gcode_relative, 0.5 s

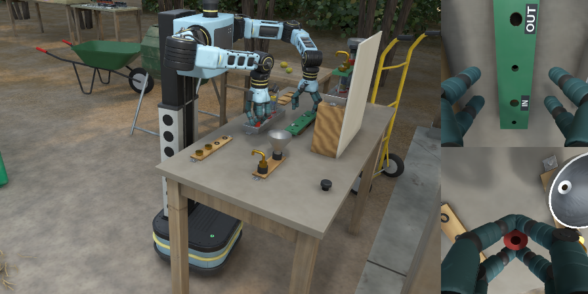R 363 -241 976, 1 0 -100, 85 -53 0, 0, tips 19 -2 130, 19 5 130, -19 5 130, -19 -2 130. L 474 112 931, -1 0 -100, -99 15 1, 72, tips 19 44 131, 19 -44 131, -19 -44 131, -19 44 131. Base. Camera 717 -1401 1481, -35 82 -46, 91 41 3

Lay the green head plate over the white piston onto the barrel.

T1 G91 G1 X0.0 Y0.0 Z0.0 A0.0 B0.0 C0.0 S0.4
T2 G91 G1 X-1.0 Y-0.2 Z-51.7 A-0.2 B-0.3 C-0.4 S62.7
T2 M100 (thumb) 0.0 -4.2 0.0
T2 M100 (index) 0.0 5.9 0.2
T2 M100 (middle) 0.0 5.4 0.0
T2 M100 (ring) 0.0 -4.9 0.2
